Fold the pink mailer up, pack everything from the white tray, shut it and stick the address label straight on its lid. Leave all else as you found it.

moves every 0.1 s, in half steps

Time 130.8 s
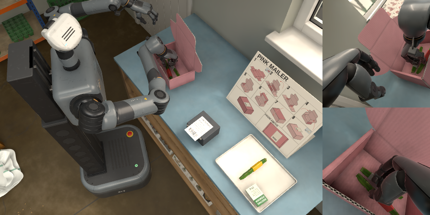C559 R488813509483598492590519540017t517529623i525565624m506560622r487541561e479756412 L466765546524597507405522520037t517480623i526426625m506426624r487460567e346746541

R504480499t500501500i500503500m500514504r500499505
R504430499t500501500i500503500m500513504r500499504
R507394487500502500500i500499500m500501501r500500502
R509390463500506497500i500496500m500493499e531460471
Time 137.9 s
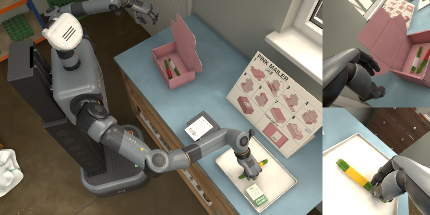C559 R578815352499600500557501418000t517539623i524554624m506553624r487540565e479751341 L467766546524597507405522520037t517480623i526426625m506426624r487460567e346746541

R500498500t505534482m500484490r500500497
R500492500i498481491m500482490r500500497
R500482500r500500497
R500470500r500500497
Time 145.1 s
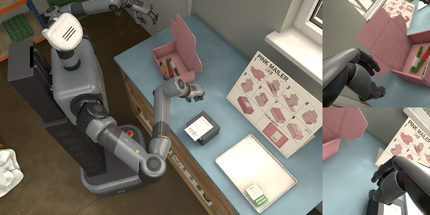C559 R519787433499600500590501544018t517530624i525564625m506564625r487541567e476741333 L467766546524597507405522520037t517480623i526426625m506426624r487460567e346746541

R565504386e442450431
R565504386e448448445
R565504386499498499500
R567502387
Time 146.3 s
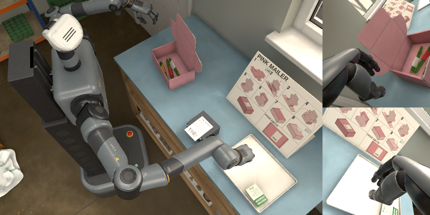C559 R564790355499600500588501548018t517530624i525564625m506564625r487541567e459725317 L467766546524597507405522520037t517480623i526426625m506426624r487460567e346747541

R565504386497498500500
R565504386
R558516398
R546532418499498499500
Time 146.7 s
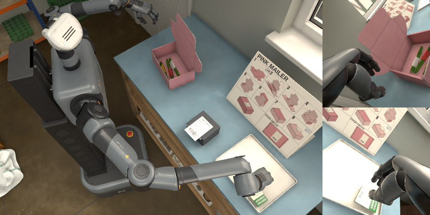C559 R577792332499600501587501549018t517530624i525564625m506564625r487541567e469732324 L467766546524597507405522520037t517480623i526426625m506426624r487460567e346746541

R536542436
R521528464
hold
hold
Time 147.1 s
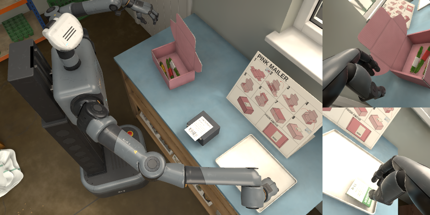C559 R581797326499600500587500550018t517530624i525564625m506564625r487541567e477737333 L467766546524597507405522520037t517480623i526426625m506426624r487460567e346746541

R497498497
hold
hold
R504512504489500494500t500497500i500503500m500503500
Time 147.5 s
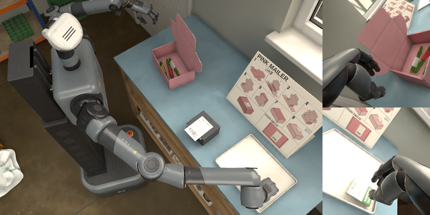C559 R581798326500600499587501550018t517530624i525564625m506564625r487541567e477737333 L467766546524597507405522520037t517480623i526426625m506426624r487460567e346746541

R503524509479500490500t500492500i501508500m500508500
R501532513476500487500t500486500i501513500m500513500
R501530513476500487500t500483500i502517500m500517500
R502532514476498487500t500482500i502518500m500518500e485496484
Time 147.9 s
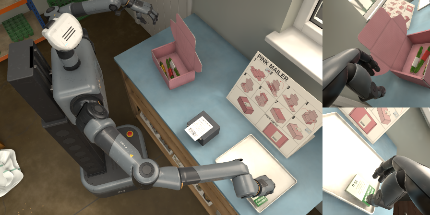C559 R582804328509598480587502550049t517515624i527580625m506580625r487541567e471737327 L467766546524597507405522520037t517480623i526426625m506426624r487460567e346746541

R504534513479498487500
R503538509488498490500
R498542504
R504532502
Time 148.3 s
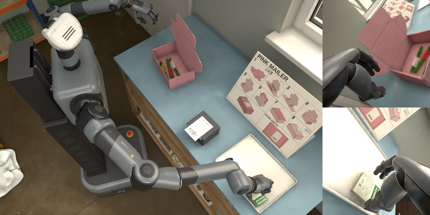C559 R583813329515595473586501550068t517505624i527589625m506589625r487541567e470739327 L467766546524597507405522520037t517480623i526426625m506426624r487460567e346746541

R510518505
R510514507
R504518504
R501514501
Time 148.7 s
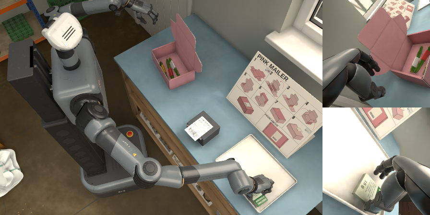C559 R584815330515595473586501550070t515503623i527589625m506589625r487541567e472742329 L467766546524597507405522520037t517480623i526426625m506426624r487460567e346746541

hold
hold
hold
hold
R499504499499502501500t500504500i500498500m500496500
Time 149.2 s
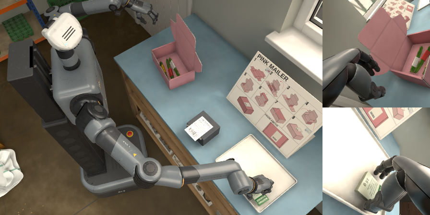C559 R584816330516595473586500551068t516504624i527589625m506589625r487541567e472742330 L467766546524597507405522520037t517480623i526426625m506426624r487460567e346746541

Rt500505500i500496500m500495500
Rt500505500m500495500
Rt500505500m500495500
Rt500504500i500496500m500495500
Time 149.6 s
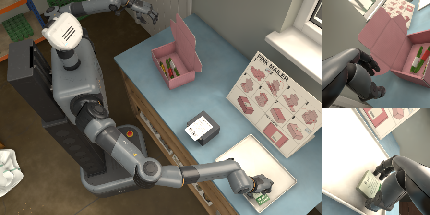C559 R584816330515595473587500550060t517509624i527587625m506584625r487541567e472742330 L467766546524597507405522520037t517480623i526426625m506426624r487460567e346746541

Rt500504500i500496500m500495500
Rt500504500i500496500m500495500
Rt500504500i500495500m500495500
Rt500499500m500500499
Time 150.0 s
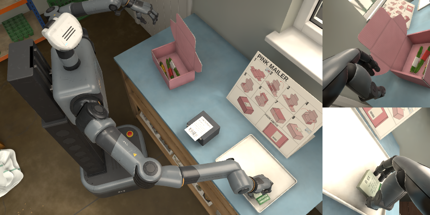C559 R584816330515595473587500550053t517512624i527585625m506579625r487541567e472742330 L467766546524597507405522520037t517480623i526426625m506426624r487460567e346746541

Ri500495500m500501500
Ri500495500
hold
Ri500495500
hold
Rt500502500i500499500m500499500
Rt501508500i500498500m500496499r500500498
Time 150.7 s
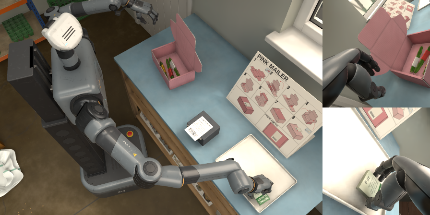C559 R584816330515595473587500550053t516511624i527581625m506580625r487541567e472742330 L467766546524597507405522520037t517480623i526426625m506426624r487460567e346746541

Rt501513499i500495499m500494498r500500497
Rt501514498i500493499m500494498
R500502497t501513498i499491499m500494499r500500497
R499498499r500500497
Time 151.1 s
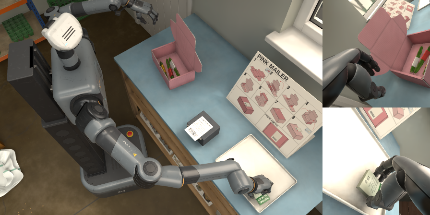C559 R584816330515595473587500550049t517514623i527580624m506578624r487541563e472742330 L467766546524597507405522520037t517480623i526426625m506426624r487460567e346746541

R499488499m500494500
R499476499t501513499r500500497
R500458500
R500434500
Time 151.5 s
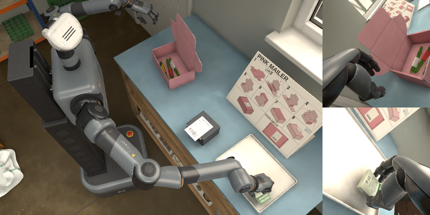C559 R584809330515595473587501550048t516514623i527580625m506576625r487541560e471740328 L467766546524597507405522520037t517480623i526426625m506426624r487460567e346746541

R500428500m500496499r500501497
R500456500
hold
hold
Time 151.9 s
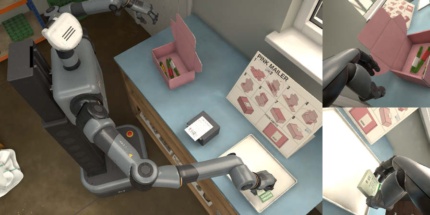C559 R584801330515595473587501550048t516514624i527580625m506576625r487542557e470736326 L467766546524597507405522520037t517480623i526426625m506426624r487460567e346746541

Rr500501499
hold
R499496501
R494464508
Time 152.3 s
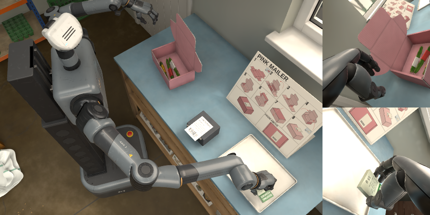C559 R584800330514595473587501550048t516514624i527580625m506576625r486543557e470736326 L467766546524597507405522520037t517480623i526426625m506426624r487460567e346746541

R487418518e479454478
R467420550e473446471
R445456585501502501500
R435486606
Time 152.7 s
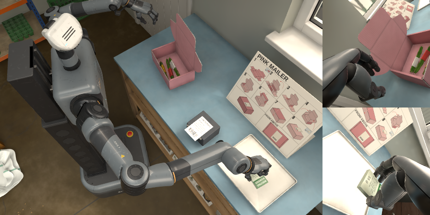C559 R575787343515595472587501549048t516514624i527580625m506576625r486543557e464726320 L467766546524597507405522520037t517480623i526426625m506426624r487460567e346747541

R433498610500502503500
R433502610
R432500608
R432498608501502501500
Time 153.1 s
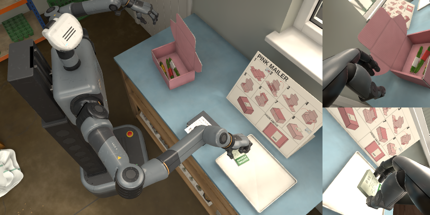C559 R562787364514595472588502548048t516514624i527580625m506576625r486543557e460724318 L467766546524597507405522520037t517480623i526426625m506426624r487460567e346747541

R433496610
R433500610500502503500
R432500608e525516518
R433498607500502503500
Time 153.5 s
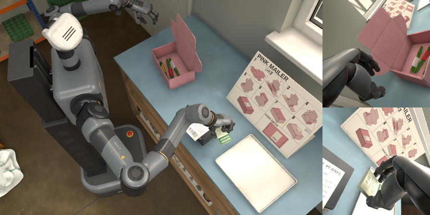C559 R546786391513595472589502546048t516514624i527580625m506576625r486543557e464728320 L467766546524597507405522520037t517480623i526426625m506426624r487460567e346746541

R433498610
R433498610499502501500
R433498607499502501500
R433498607e553536565
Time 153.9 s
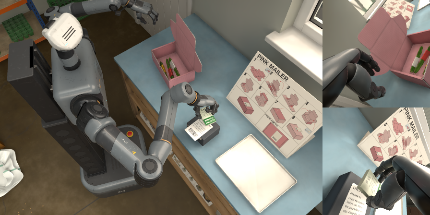C559 R531786415511595471589503545048t516514624i527580625m506576625r486543557e474736329 L467766546524597507405522520037t517480623i526426625m506426624r487460567e346746541

R432498608501502501500e553534574
R432498608e553532588
R432498608499502501500e550532599
R435498609e544528607
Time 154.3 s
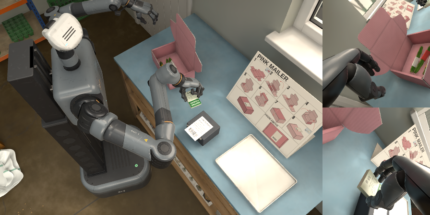C559 R516785439510595471590503543048t516514624i527580625m506576625r486543557e485743348 L467766546524597507405522520037t517480623i526426625m506426624r487460567e346746541

R439498610499502501500e536520614
R446500615e528514622
R453502619501502501500e516510628
R459502619501502501500e505506627
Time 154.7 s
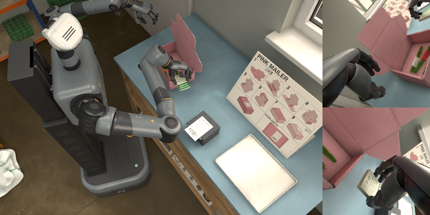C559 R505785464509595470591504541048t516514624i527580625m506576625r486543557e491747375 L467766546524597507405522520037t517480623i526426625m506426624r487460567e346746541

R461502619e494500627
R463502621500500500500e482496624
R463502621501502501500e477474621
R464516616501502501500e474446612
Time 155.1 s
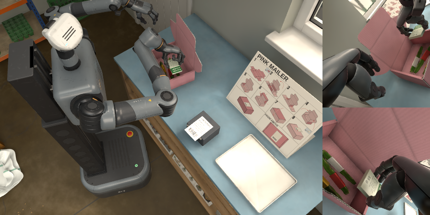C559 R497786487508595469592506540048t516514624i527580625m506576625r486543557e488744403 L467766546524597507405522520037t517480623i526426625m506426624r487460567e346746541

R469534607e463460604
R480568572e463502571
R492602532503500500500e472534532
R500598506
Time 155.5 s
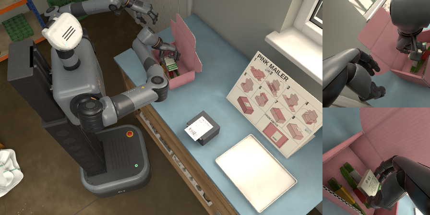C559 R492803504507594468592506539048t516514624i527580625m506576625r486543557e480743419 L467766546524597507405522520037t517480623i526426625m506426624r487460567e346746541

R503568497
R503542497
R500526500e500496500
R500514500
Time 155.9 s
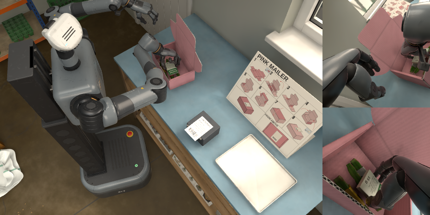C559 R492810504508595469592505539048t516514624i527580625m506576624r486543557e479746420 L467765546524597507405522520037t517480623i526426625m506426624r487460567e346746541

hold
hold
Rt502512498i499493499m500497500
R500510497t501506500i500497500m500499500
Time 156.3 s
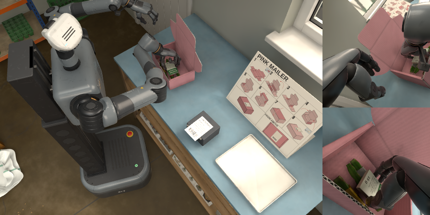C559 R492810504509595470592504539048t516513623i527579624m506576623r486543557e479745420 L467766546524597507405522520037t517480623i526426625m506426624r487460567e346746541

Rt499500500i500501500m500501500
Rt500499500
Rt500499500i500502500m500502501
Rt500498500i500503500m500503501
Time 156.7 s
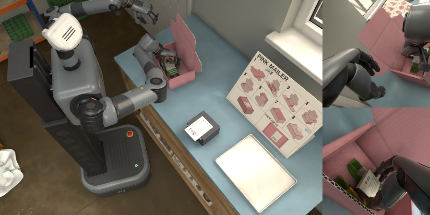C559 R492811504508595470592505539052t516511624i527581625m506578623r486543557e479745420 L467766546524597507405522520037t517480623i526426625m506426624r487460567e346746541

Rt500497500i500504500m500505501
Rt500494500i501505500m500509501r500499504
Rt501495500m500510501r500498506
Rt501498500m500505501r500498507
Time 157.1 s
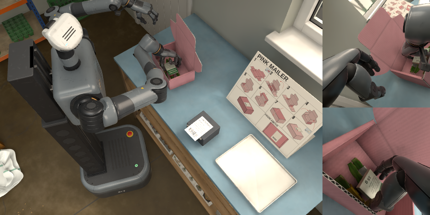C559 R492812504507595469592505539065t516506624i527586625m506588625r487541561e479746420 L467766546524597507405522520037t517480623i526426625m506426624r487460567e346746541

R500498500m500501500r500499505
R500476500r500500504
R500444500r500500503
R500426500
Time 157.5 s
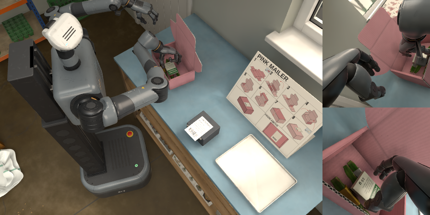C559 R492804504507595470592505539064t517506624i527587625m506587624r487540566e480744419 L467766546524597507405522520037t517480623i526426625m506426624r487460567e346746541

R501422499
R500422500e510464499
R500426500e508462500
R500448500
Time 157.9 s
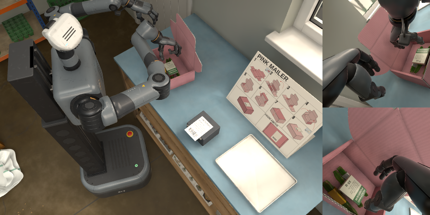C559 R492787504508595470592505539064t517506624i527587625m506587624r487540567e482736418 L467766546524597507405522520037t517480623i526426625m506426624r487460567e346747541

R500478500
hold
R500500500
hold
B494500505
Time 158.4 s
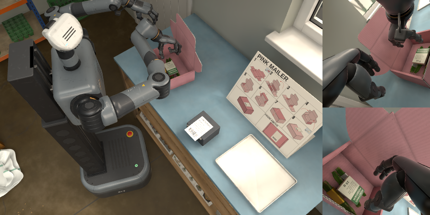C559 R492786504507595469592506539064t517506624i527587625m506587624r487540567e482735418 L467766546524597507405522520037t517480623i526426625m506426624r487460567e346747541

B481500517
B465499532
L486494500 B454498544
R486494500 B450497548
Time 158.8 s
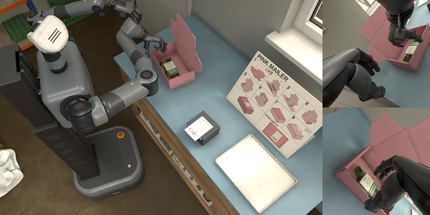C559 R469786509510595470588506548064t517506624i527587625m506587624r487540567e470735422 L439766549523597509403522511037t517480623i526426625m506426624r487460567e325747534

B453498543
B463498532
B478499518
R510504499 L511504500
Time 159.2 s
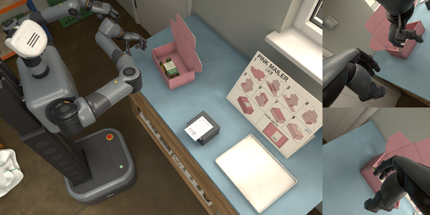C559 R447786512514595471583505556064t517506624i527587625m506587624r487540567e454735427 L414765549523597512403523502038t517480623i526426625m506426624r487460567e298747522

L510504502
hold
hold
hold
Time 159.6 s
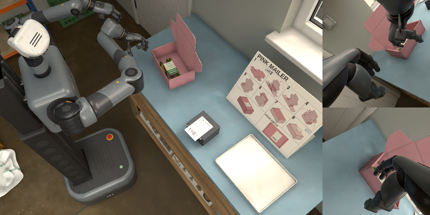C559 R450786512513595471583506555064t517506624i527587625m506587624r487540567e454735426 L417766549522597511403522503038t517480623i526426625m506426624r487460567e299747523

hold
hold
hold
hold
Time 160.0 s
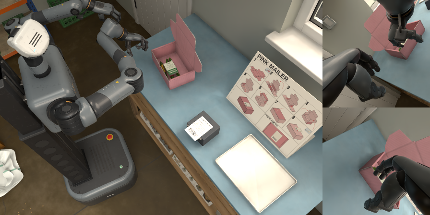C559 R449786512513595471583506555064t517506624i527587625m506587624r487540567e454735426 L417766549522597511403522503038t517480623i526426625m506426624r487460567e299747523

hold
Le506512500
Le511534497
Le517552495
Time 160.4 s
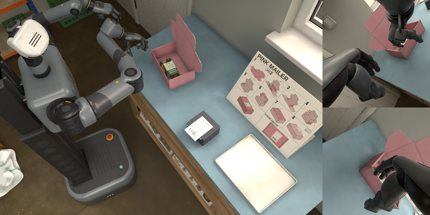C559 R449786512513595471583506555064t517506624i527587625m506587624r487540567e454735426 L416766549523597511403522502038t517480623i526426625m506426624r487460567e300750522

Le524558494
R501500499t500501500i500499500m500499500 L501500499e528558495
R526488481506500500500t500507500i499493500m500493500 L530498494499496501500e536530518
R558472456511502500500t500512500i499488500m500488500 L568494485497490503500
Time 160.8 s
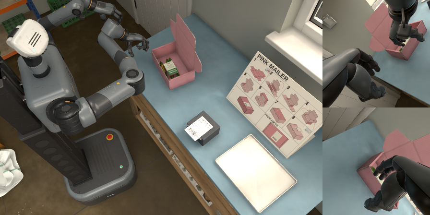C559 R453784509513596474583504555058t517509624i527583625m506584625r487540567e457735424 L420765548522597511402522500038t517480623i526426625m506426624r487460567e306761523

R581466440514502500500t500512500i499489500m500488500 L593492479497486503500
R585466436516502499500t500503500i500499500m500499500 L600494477496484501500
R582462439516504499500t500498500i500499500m500499500e545492411 L597494477494484503500
R578462440514504498500t500502500i500498500m500498500e536490410 L594492480496484501500
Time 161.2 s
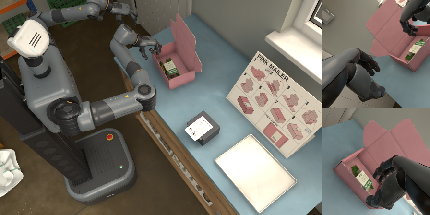C559 R469778497513598484585497553045t517516624i526577625m506578625r487540567e468734404 L440764544518598510402519489038t517480623i526426625m506426624r487460567e321750538

R579462441514502498500e529488409 L592494481496484501500e589468545
R582464439514502500500t500501500i500499500m500499500e522490407 L594494480494484500500e601492534
R582464439514502500500t500501500i500499500m500499500e515492408 L597492480494486500500e608506524
R581466440516502499500t500501500e508494413 L597492483496486501500e614516513
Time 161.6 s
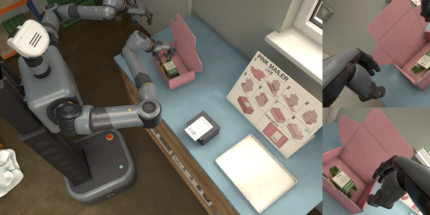C559 R489768483514599497585490551040t517518624i526574625m506574625r487540567e474732384 L462763540515599508404517476038t517480623i526426625m506426624r487460567e343746546

R584462443516504499500 L595492487496486501500
R586464449514504500500 L595490493497486500500
R590468473511506500500 L595488504497486500500
R596472503506508500500 L594486518497488500500
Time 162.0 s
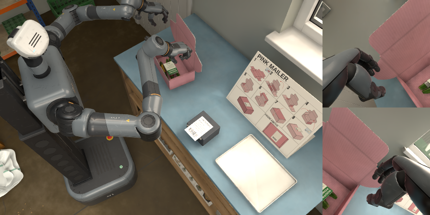C559 R506762475514599505587485547038t517519624i526574625m506574624r487540567e474731370 L480760539513599507407515466038t517480623i526426625m506426624r487460567e368749545

R597476527501510501500e502486540 L593486531497490500500
R594478538501512501500e503482561 L588486538497490500500
R564486530e500486547 L560488526499492499500
R525494512501504499500 L522494509
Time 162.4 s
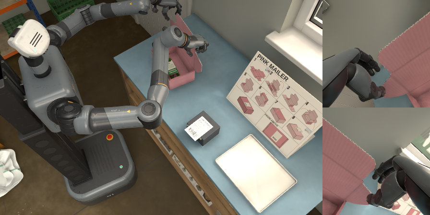C559 R525758481512599505590487541038t517519624i526574625m506574624r487540567e474728380 L498758546511599505410513459038t517480623i526426625m506426624r487460567e386746541

L503496500
hold
hold
R501502501
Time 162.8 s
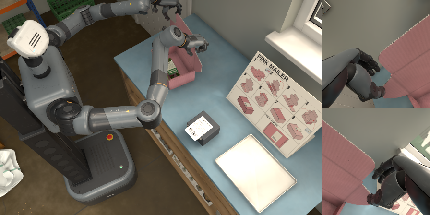C559 R525757481513599506590486540038t517519624i526574625m506574624r487540567e474727381 L498757546512599506410514459038t517480623i526426625m506426624r487460567e386746541

hold
R500502500 L500500500
R500500500
hold
hold
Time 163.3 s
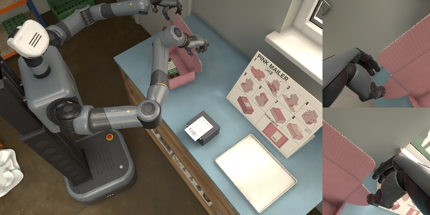C559 R525758481513599506590486540038t517519624i526574625m506574624r487540567e474728381 L499757546512599506410514459038t517480623i526426625m506426624r487460567e386746541

R500500500
R500512500t500504500i500496500m500496500 L499512499t500497500i500504500m500503500
R499546501500498500500t500505500i500495500m500495500 L497546497501498499500t500496500i499506500m500504500
R498570504501498499500t500505500m500495500 L497570497500498497500t500496500m500504500
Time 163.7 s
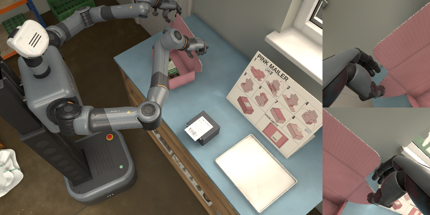C559 R525764481513599506590486541031t517523624i526570625m506570625r487540567e474730381 L498764545513599506410514458031t517478623i526430625m506429624r487460567e385748540

R500558503501498499500t500505500i500495500m500495500 L500560497t500496500i499506499m500504500
R499532501t500505500i500495500m500495500 L500534497t500497500i499506499m500504500
R497512500t500505500i500495500m500495500 L499512499t500497500i500505500m500504500
Rt500504500i500495500m500495500 Lt500497500i500503500m500504500
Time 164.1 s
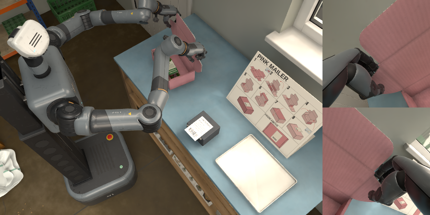C559 R525771482514599506590485542020t517528624i525564625m506564625r487540567e474734380 L498770545514599506410515458022t517474623i525437624m506434624r487460567e383752540

Rt500505500i500495500m500495500 Lt500496500i500503500m500504500
Rt500505500i500495500m500495500 Li500504500m500504500
Rt500505500i499495500m500495500 Lt500496500i500504500m500504500
Rt500505500i499495500m500495500 Lt500496500i500504500m500504500
